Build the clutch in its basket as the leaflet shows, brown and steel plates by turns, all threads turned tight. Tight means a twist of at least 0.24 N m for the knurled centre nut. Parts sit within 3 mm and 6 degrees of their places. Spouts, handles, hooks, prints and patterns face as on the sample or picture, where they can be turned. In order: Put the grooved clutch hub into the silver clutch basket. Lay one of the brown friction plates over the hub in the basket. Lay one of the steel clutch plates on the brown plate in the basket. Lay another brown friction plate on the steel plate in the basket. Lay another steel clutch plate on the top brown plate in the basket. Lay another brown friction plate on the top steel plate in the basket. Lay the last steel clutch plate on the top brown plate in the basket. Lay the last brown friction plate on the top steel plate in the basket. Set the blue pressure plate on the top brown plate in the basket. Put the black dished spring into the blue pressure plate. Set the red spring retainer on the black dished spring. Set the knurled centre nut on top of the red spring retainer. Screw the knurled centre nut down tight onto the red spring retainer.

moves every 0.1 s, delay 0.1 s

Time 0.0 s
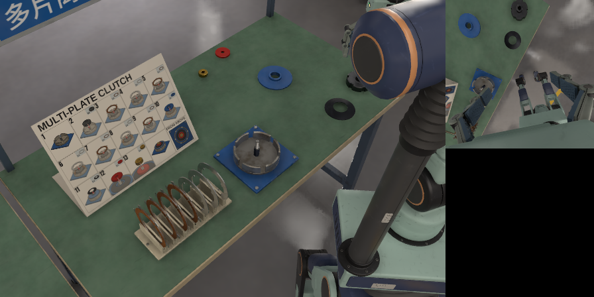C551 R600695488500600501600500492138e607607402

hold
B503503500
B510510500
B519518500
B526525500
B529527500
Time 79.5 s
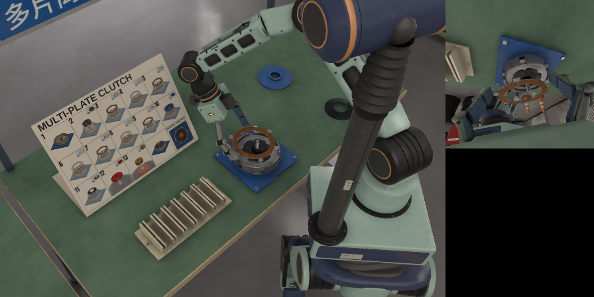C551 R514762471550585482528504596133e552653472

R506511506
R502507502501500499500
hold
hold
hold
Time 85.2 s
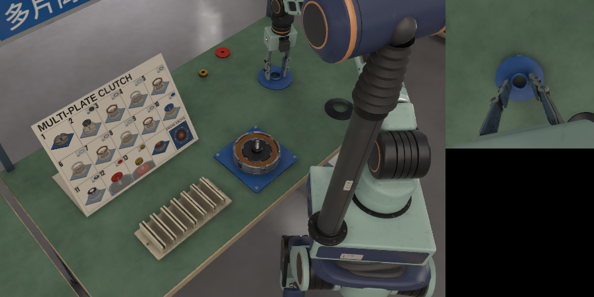C551 R548774563500600500596500528046e587671491

hold
hold
hold
R500491499
R499483495
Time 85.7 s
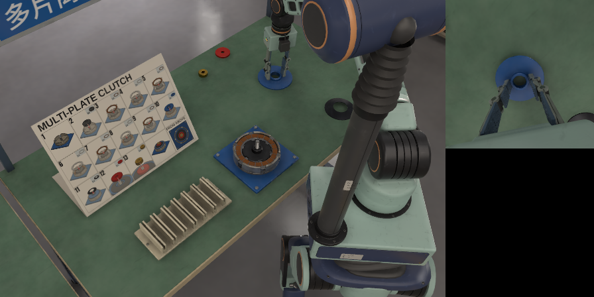C551 R548774563500600500596500528046e587671491

R496478484
R493480470
R490481458
R489483451
R488485448
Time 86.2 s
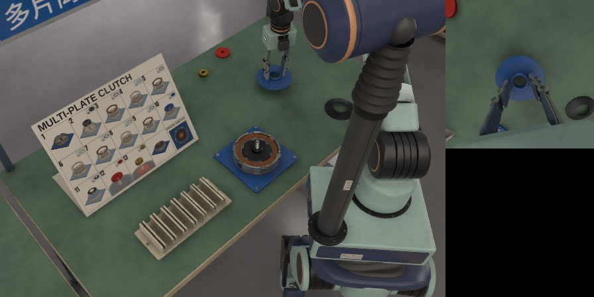C551 R545765551500600501596500528046e589655485

R488486447
R488487447e500470478
R487487447e499472478
R488487447e496473476
R487488447e495475475
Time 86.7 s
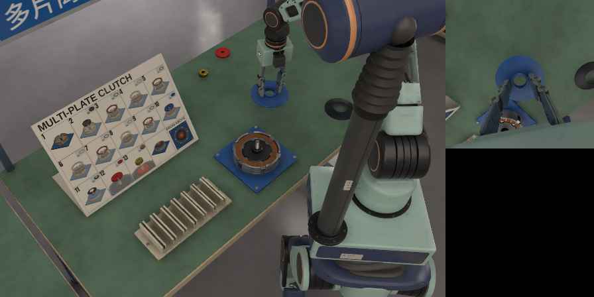C551 R538758523500600501596500528046e589636472

R488488447e494477474
R488488447499500499500e494479473
R488488447
R488489448
R488491450
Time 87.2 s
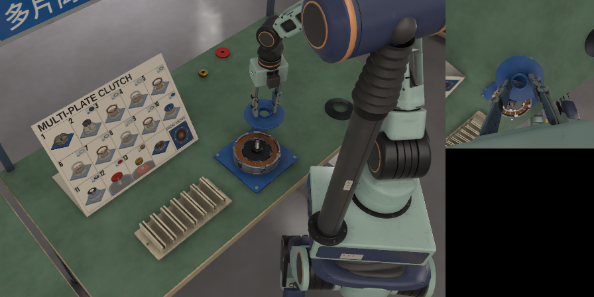C551 R531752494500600501596499528046e586623457

R489494453
R491498463
R494501475
R496503487
R498504494
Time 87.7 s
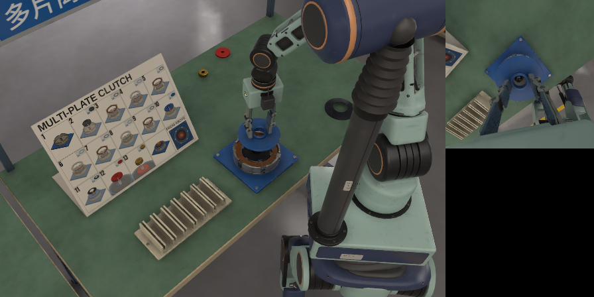C551 R526750472500600501596500528046e582617446

hold
hold
hold
hold
R500507500
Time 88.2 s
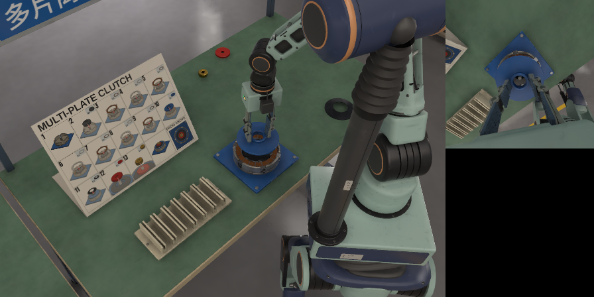C551 R525751471500600500596500528046e581617447

R500515500500500501500
R500521501
R500521500
R500518500
R500513500
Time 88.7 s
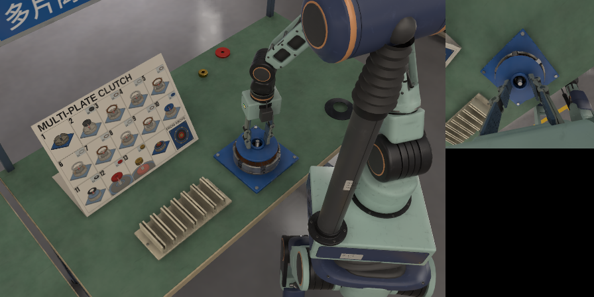C551 R525760471499600500596501528046e577621452

R500508500
R501505500500500500511
R500502500
hold
hold
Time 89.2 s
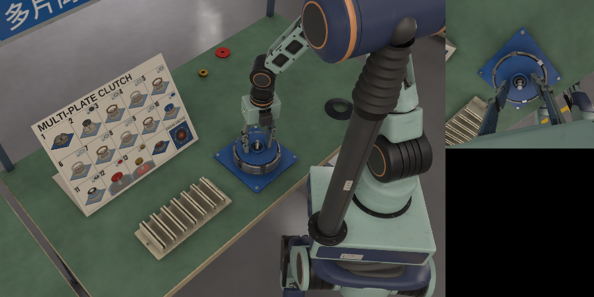C551 R525764471499600500596501528057e575623454

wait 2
R500490499
R501479500
R503473501500501500500e516488487
R505474504500502500500e517489487
R516479512500505500500
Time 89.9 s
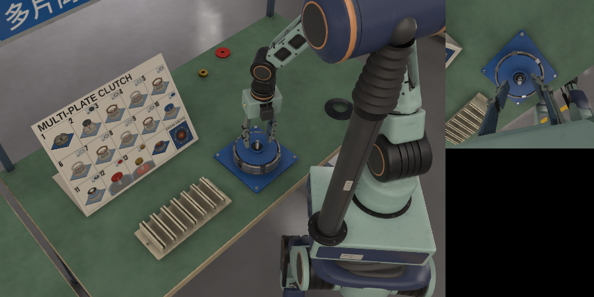C551 R526756471499600500596501528057e579619450

R528484521500508500500
R537489527500511500500
R542492531500513500460
R544495532500513499460
R544497533500513499460
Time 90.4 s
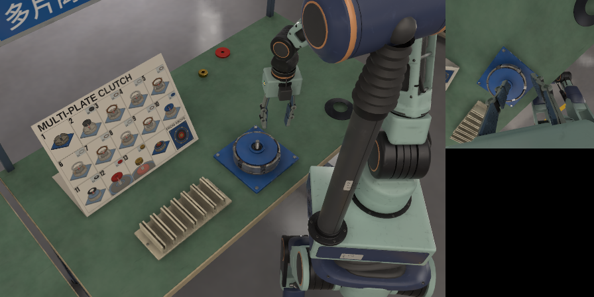C551 R541748482499600500599501512057e590615444

R544501532500513499463
R544505531500513500500
R544509532500513500500
R543512532500513499500
R542515532500513499500e518512520
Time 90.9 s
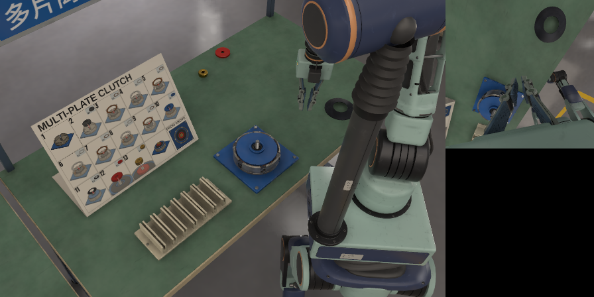C551 R566749499499600500599501487012e599617447

R542518531501513499500e519514521
R542521530501512499500
R540522529501512499500
R537523527501511500500
R534524525501510500500
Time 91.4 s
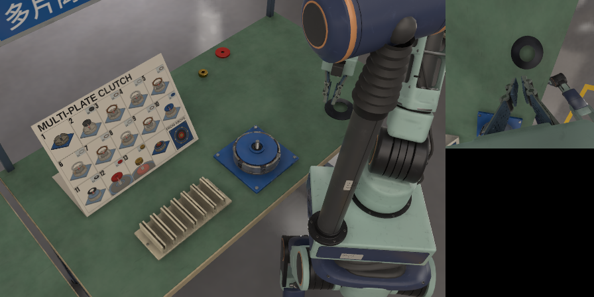C551 R589759516500600500593500464012e609625459

R525521519501507499500
R515516512501505499500
R508511506
R503507502
R500503501500500500500
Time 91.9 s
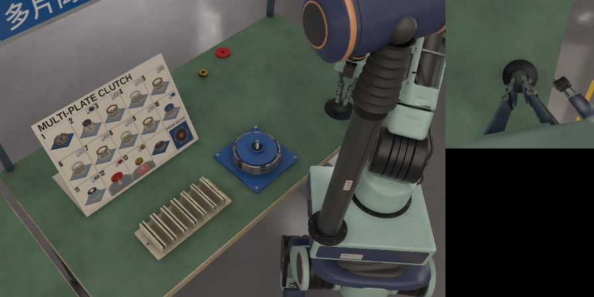C551 R601769524500600500588500453012e614634467

hold
hold
hold
R500506499
R500512498
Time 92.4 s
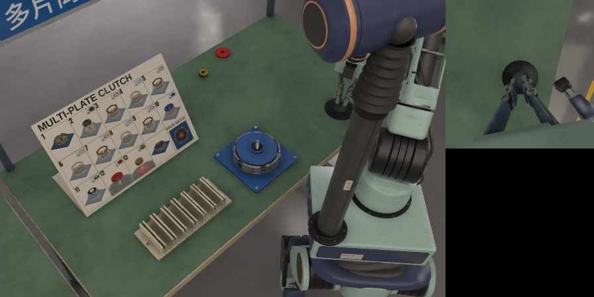C551 R601770525500600500588500453012e614634468

R500513498
R499510499
R499507500
R500505500500500500519
hold
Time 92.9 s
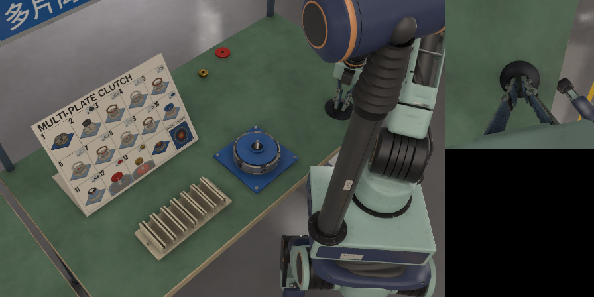C551 R601776524500600500588500453012e613637471

hold
R500500500
hold
hold
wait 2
R499492499
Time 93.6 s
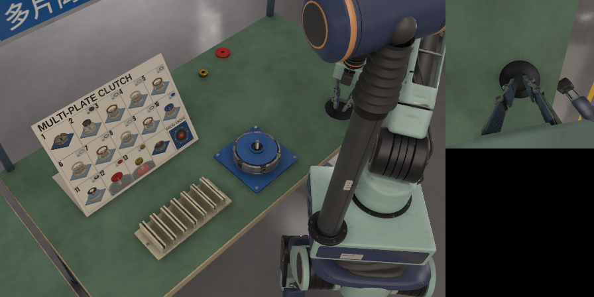C551 R601776524500600500588500453029e613637471

R496484497
R487480491
R477481483
R466482476
R460483471
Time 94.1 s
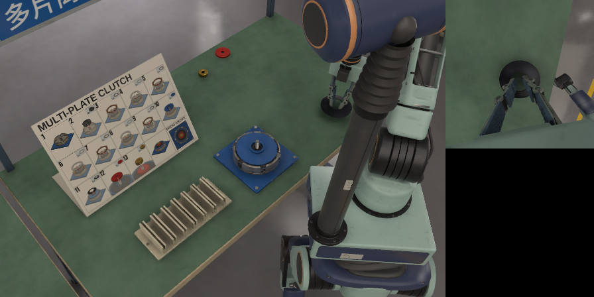C551 R594768519500600500588500453029e610631466

R458485469
R457486469e479485482
R458488469e480487483
R458488470e480488484
R457488470e480489484
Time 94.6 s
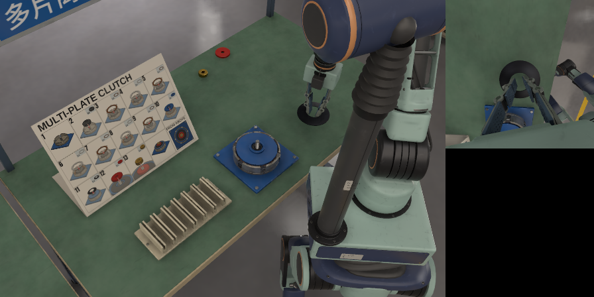C551 R570760502500600501588500453029e598622456

R457488469e481491484
R458488469499500499500e482492484
R458488469
R457489469500500500500
R458490470
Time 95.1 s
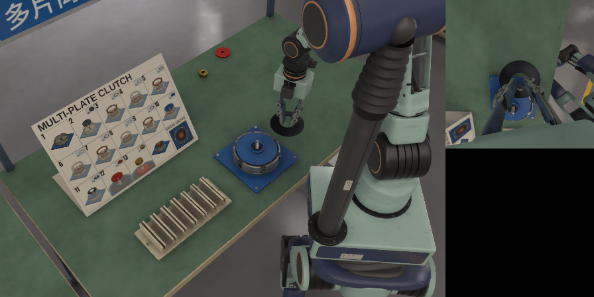C551 R547754486501600500588499453029e587617447

R458492471
R462494473
R470498479
R480501486
R490504493
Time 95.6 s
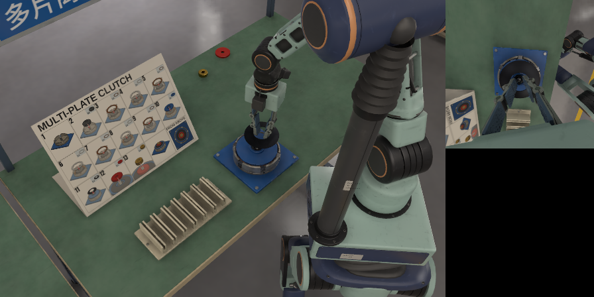C551 R527751472501600501588500453029e577616442

R496504497
R498503499
hold
hold
hold
R501508500
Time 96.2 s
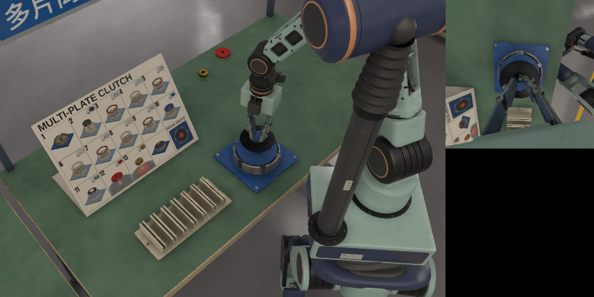C551 R525753471500600500588500453029e575617442

R502517500500500501500
R501520500
R500516499
R500511500
R500507500
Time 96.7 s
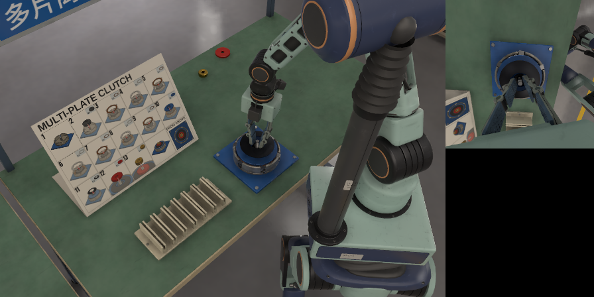C551 R525760471499600500588501453029e572619447

hold
hold
hold
R500500500500500500490
R500500500500500500490
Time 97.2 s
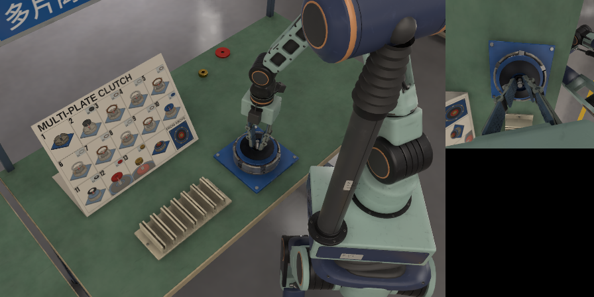C551 R525762471499600500588501453029e571620448

R500500500500500500490
R500500500500500500490
R501500500
hold
hold
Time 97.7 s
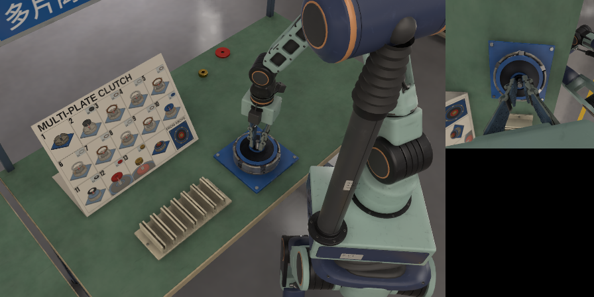C551 R525762471499600500588501453016e571620448

hold
R499489500
R499479500
R500476500
R501479500
R500485500
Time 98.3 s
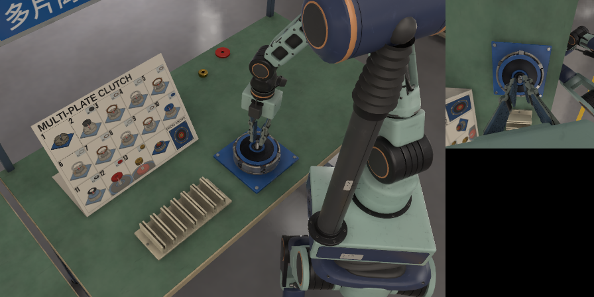C551 R525755471499600501588501453016e575617443

R500491500
R500496500
hold
hold
hold
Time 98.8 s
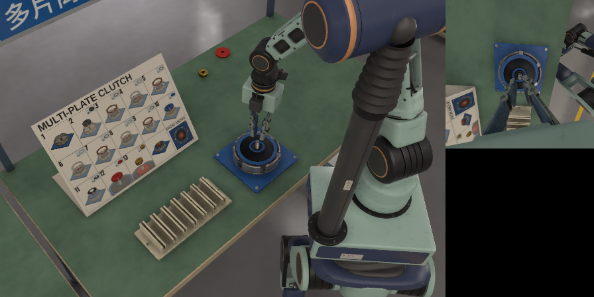C551 R525750471499600500588501453016e577615440

B503498500
B512494500
B524487500
B537481500
B546476500
B552473500
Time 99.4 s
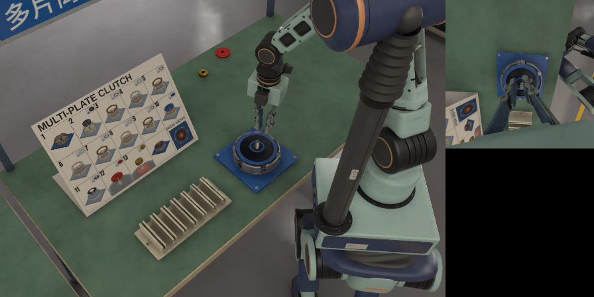C551 R531750479499600501588501453016e582615449

B554471500
B552472499
B547475499
B539480500
B529485500
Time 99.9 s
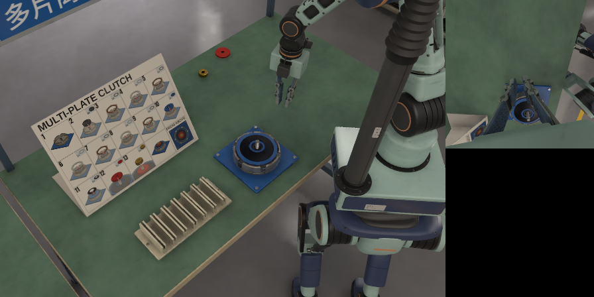C551 R548750506499600500588501453016e599615476

B516492500
hold
hold
hold
hold
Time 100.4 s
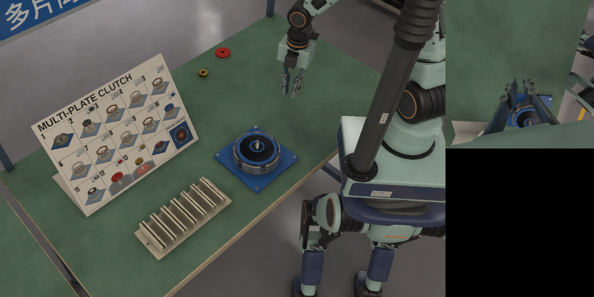C551 R552750514499600500588501453016e604615484

hold
hold
R495501508501497500500
R489503518502493500500
R482505530504488500500
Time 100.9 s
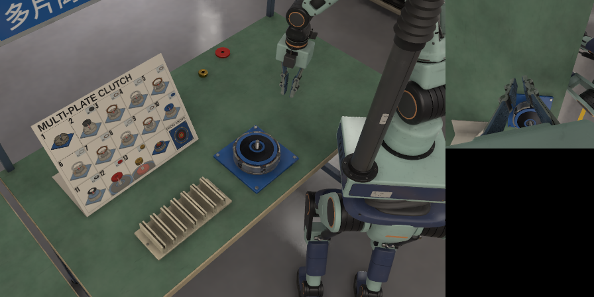C551 R551750516499600501590501456016e603616484

R477506538505485501500
R473507543505483501500
R472507545506482501500
R472507545506482501500
R472507545507482501540
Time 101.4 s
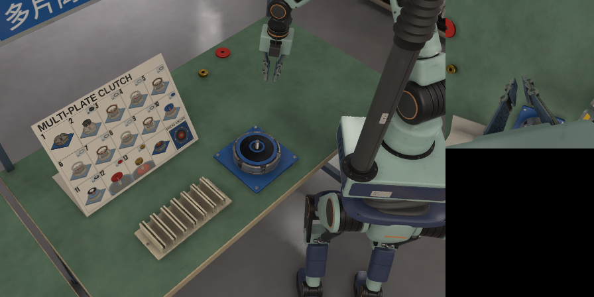C551 R538754538497600509599504484016e597624497

R472508546507482501540
R471507546507482502540
R472507546506482502540
R472507546506482502537e493530524
R472507545507482501500e493531523
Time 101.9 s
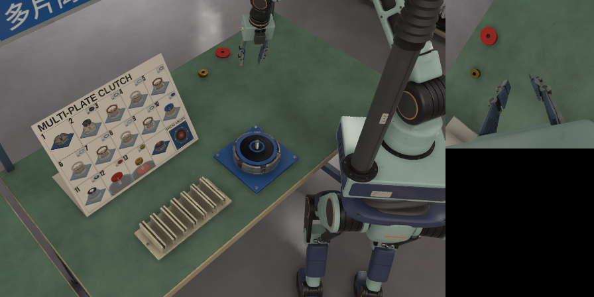C551 R523758563492598518598505518060e590638510

R471507545507482501500
R471508545506482502500
R471510545506482502500
R472512544507483502500
R474514540506484502500
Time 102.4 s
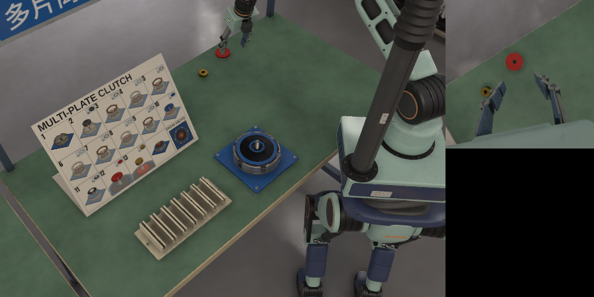C551 R508762587484596524587502550076e585658522

R481514529505488502500
R489513518504493501500
R493508508
R497506504501499501500
hold
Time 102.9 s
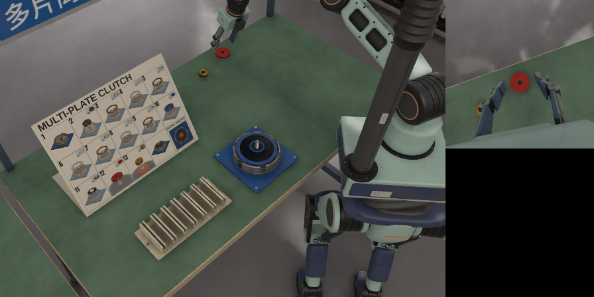C551 R501769598479594526578500562076e580675525

hold
hold
hold
R498506499
R497511498
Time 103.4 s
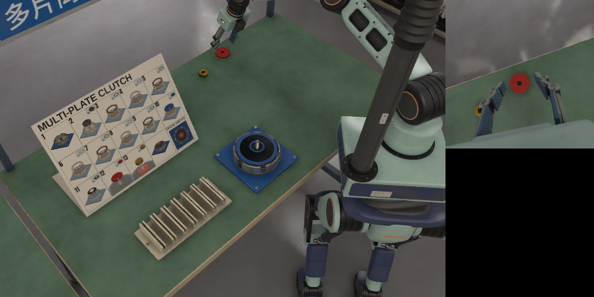C551 R501770598478594527578500562076e580676526

R497513498
R499511499
R499507500
R500504500
R500502500
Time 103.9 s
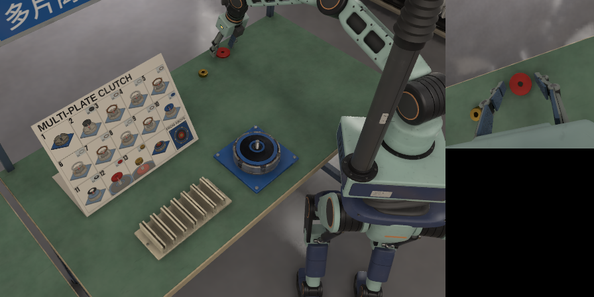C551 R500775598478594527578500562076e578679526

hold
R500500500500500500469
hold
hold
hold
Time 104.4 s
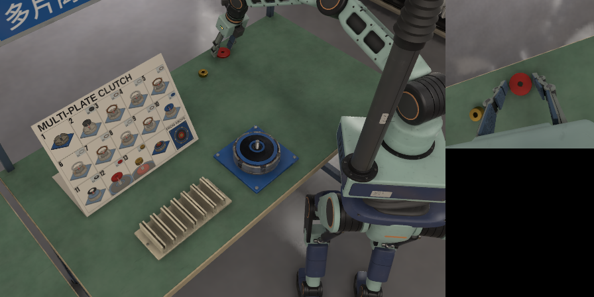C551 R500775598478594527578500562059e578679526

hold
hold
hold
hold
R500492499
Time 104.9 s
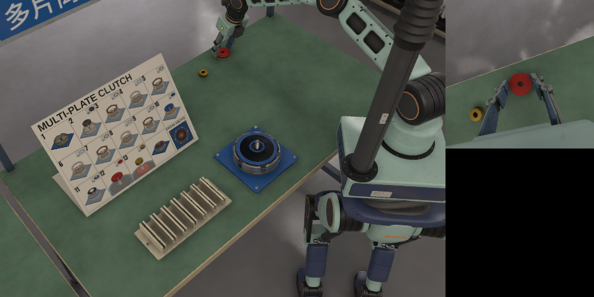C551 R500775598478594527578500562056e578679526

R501484495
R503481484500501499500
R506483471500502499500
R509485459500502500500e512455489
R511485451500503500500e511453484
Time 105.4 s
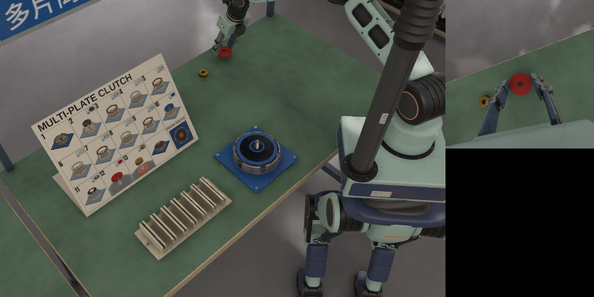C551 R502768589479594528579500561056e581668524

R512488448499503499500
R511490446499503499500
R512492447499503499500
R511491447499503499500
R511491446499503499500
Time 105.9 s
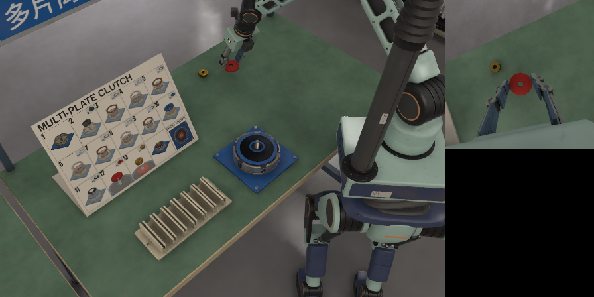C551 R508762561480594529582500557056e583644511

R511492447499504499500
R511492447499504499500
R511492447500503499500
R511491448500503499500e501479468
R511491448499503499500
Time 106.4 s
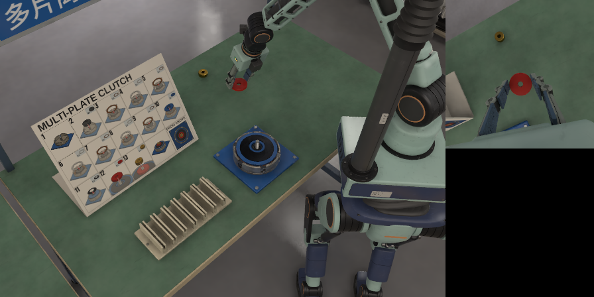C551 R513757532482594530586500551056e582628492

R511492448499503499500
R511492447500503500500
R511492447500503500500
R511491447500503499500
R511492448499503499500
